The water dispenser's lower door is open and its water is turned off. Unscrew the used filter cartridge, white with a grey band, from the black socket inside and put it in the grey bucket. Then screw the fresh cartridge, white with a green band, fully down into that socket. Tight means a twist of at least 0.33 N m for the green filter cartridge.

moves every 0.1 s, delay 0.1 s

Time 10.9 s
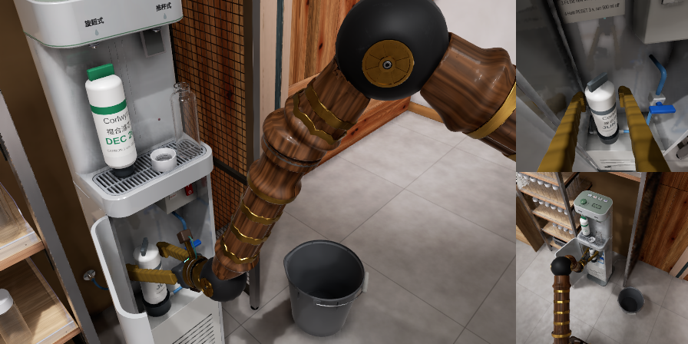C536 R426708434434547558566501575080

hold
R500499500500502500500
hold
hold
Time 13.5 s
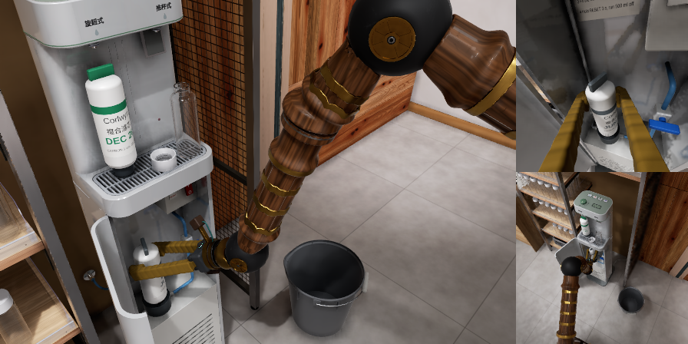C536 R426707433417547530535502594063

R500499500502483499500
R500498500502483499500
R500498500502484500500
R500498500502486500500
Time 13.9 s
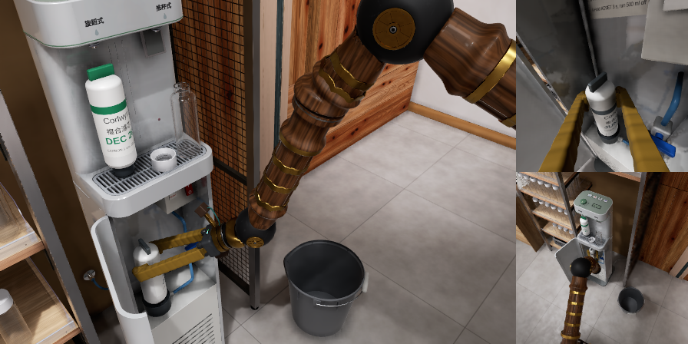C536 R426707432412547507509502600063

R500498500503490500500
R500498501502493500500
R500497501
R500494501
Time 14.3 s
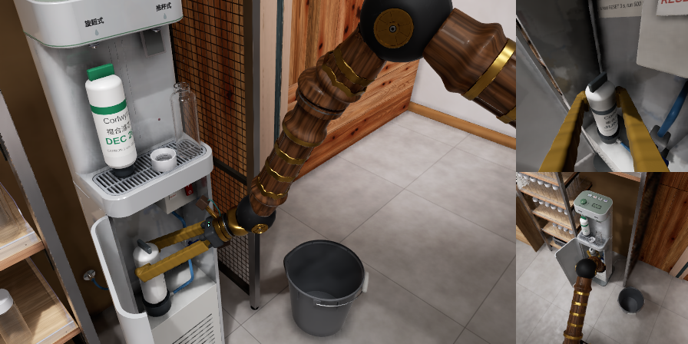C536 R426707432412547495495502600063

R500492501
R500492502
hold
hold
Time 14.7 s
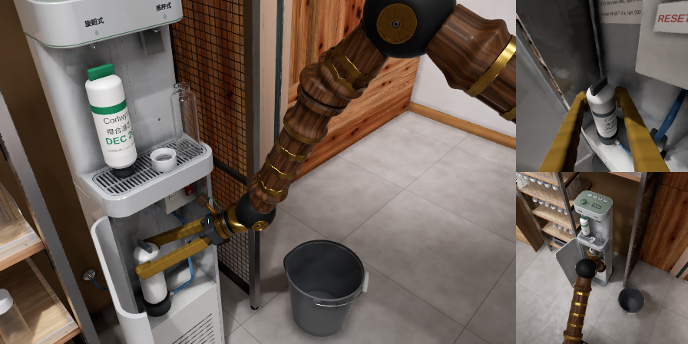C536 R426705432412547496495500600065

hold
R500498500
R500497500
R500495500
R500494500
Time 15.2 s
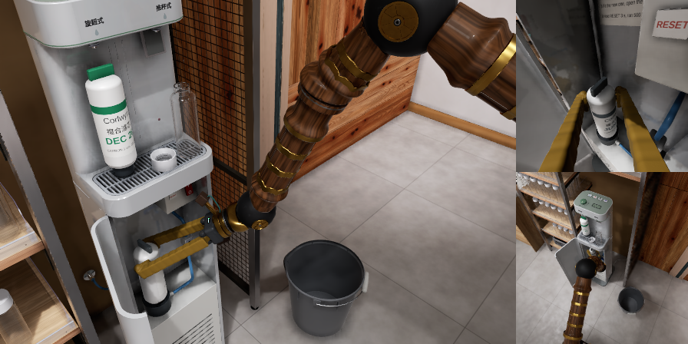C536 R426704432412547496495500600065

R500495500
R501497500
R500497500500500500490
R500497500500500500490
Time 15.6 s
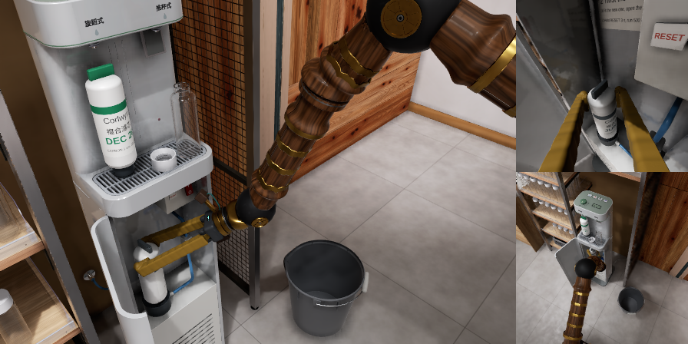C536 R426702432412547496495500600063

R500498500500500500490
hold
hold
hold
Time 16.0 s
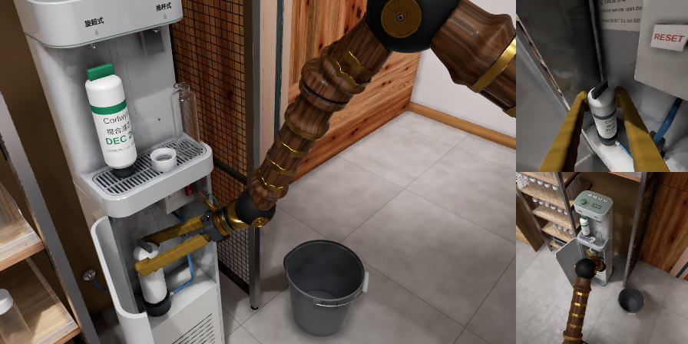C536 R426702432412547496495500600062

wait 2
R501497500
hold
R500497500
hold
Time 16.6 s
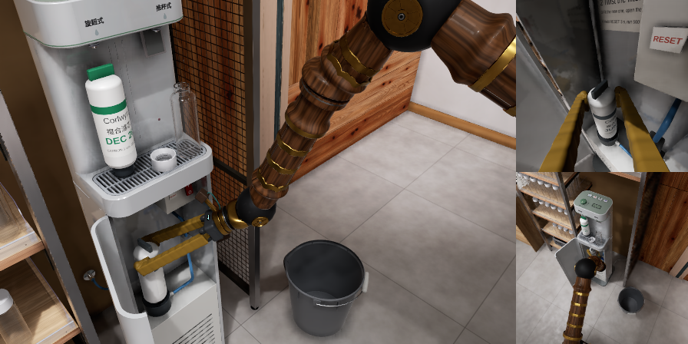C536 R426702432412547496495500600062

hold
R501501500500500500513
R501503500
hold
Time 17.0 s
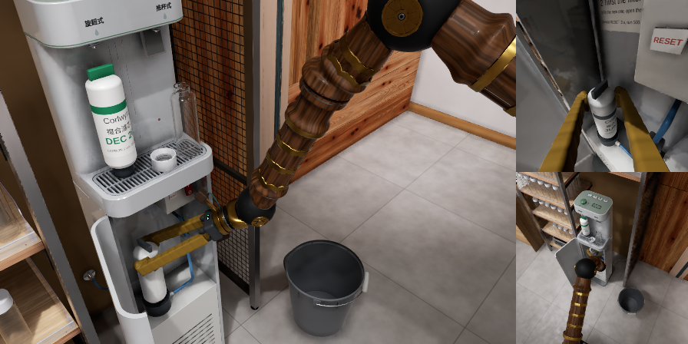C536 R426702432412547496495500600062

hold
R500502500
R500505500
R500508499
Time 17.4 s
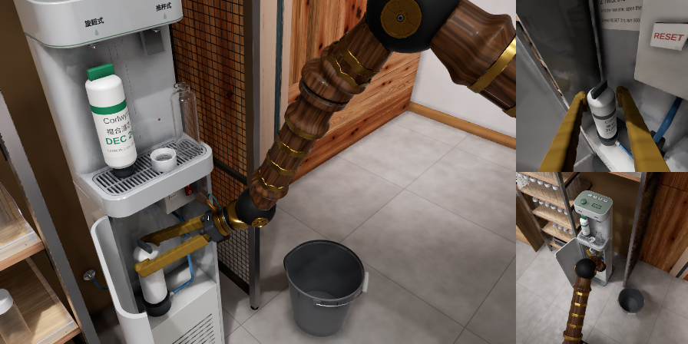C536 R426703432412547496495500600075

R501509499
R500507500
R500504501
R500502500
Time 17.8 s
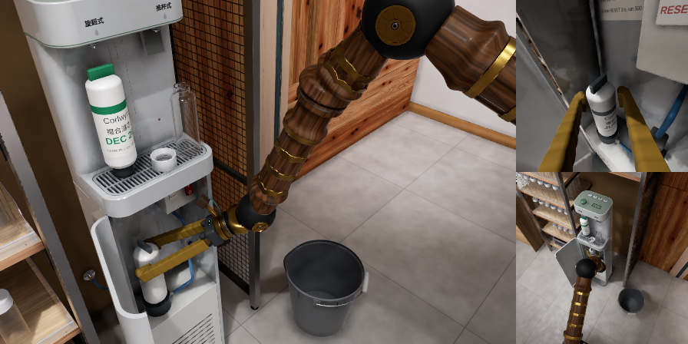C536 R426706432412547496495500600076

hold
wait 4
R500500500
R500501500
hold
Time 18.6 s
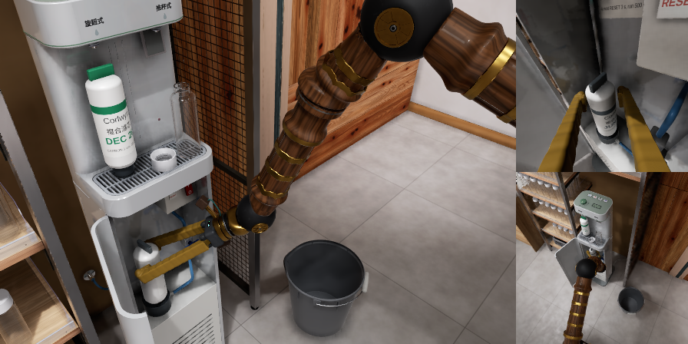C536 R426707432412547496495500600076

hold
hold
R500499500500500500460
R500499500500500500460
R500500500500500500460
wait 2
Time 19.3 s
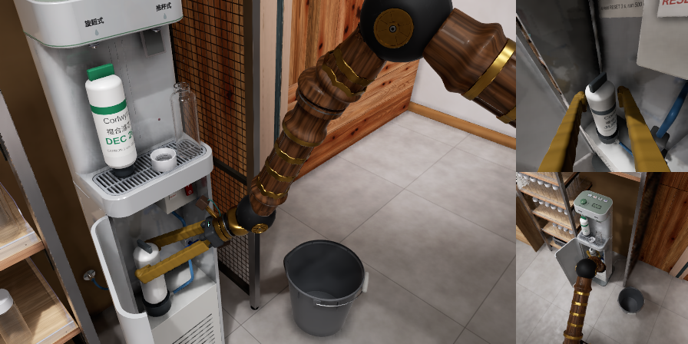C536 R426707432412547496495500600076

R500499500500500500460
R500499500500500500460
R500499500500500501490
R500499500500500501490
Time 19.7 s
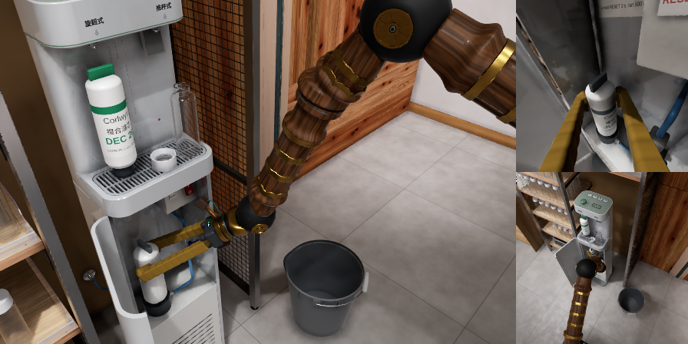C536 R426707432412547496495500600064

R500499500500500500490
hold
R500497500
R500495500
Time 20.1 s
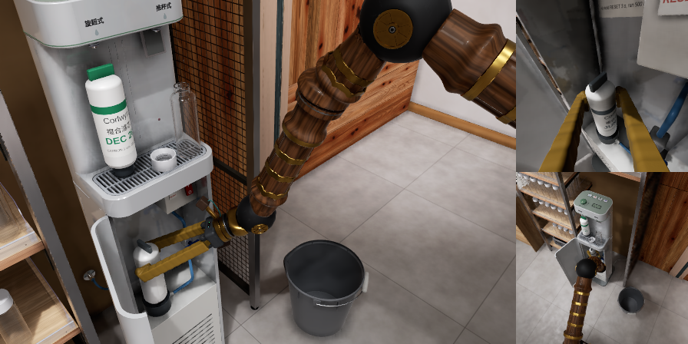C536 R426707432412547496495500600063

R500493500
R501492500
R501493500
R500495500
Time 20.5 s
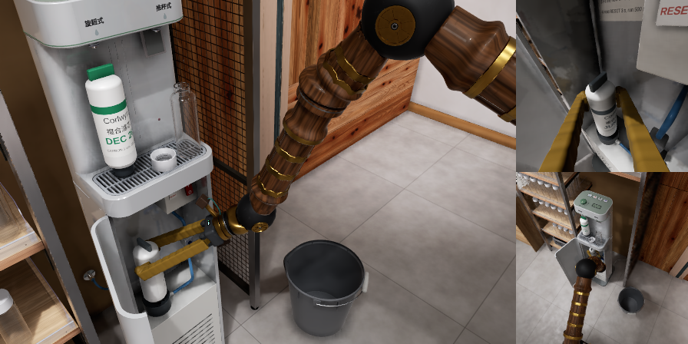C536 R426705432412547496495500600063

R500497500
hold
hold
R501495500
R501492500
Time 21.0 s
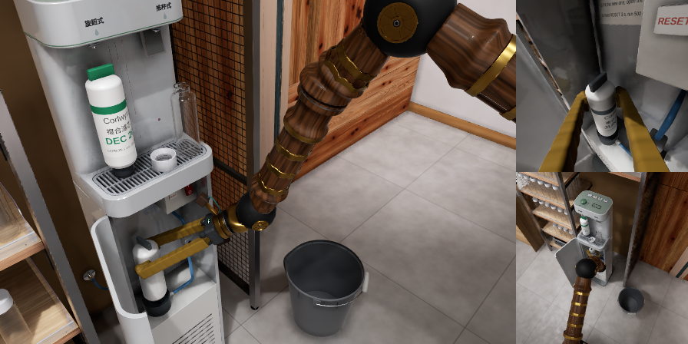C536 R426704432412547496495500600063

R500486500
R502482499
R514483493
R527487486
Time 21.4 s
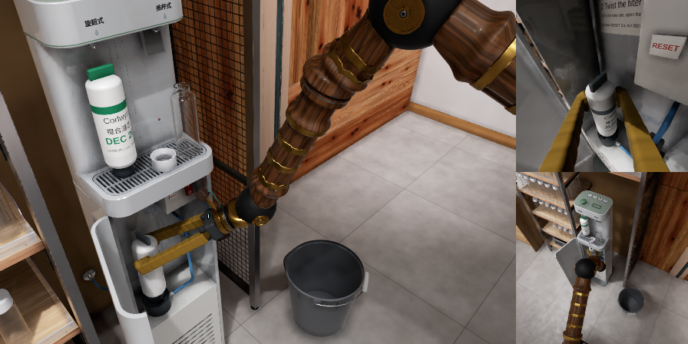C536 R426699432412547496495500600063

R539493480500499500500
R546497477
R551501482
R553504492
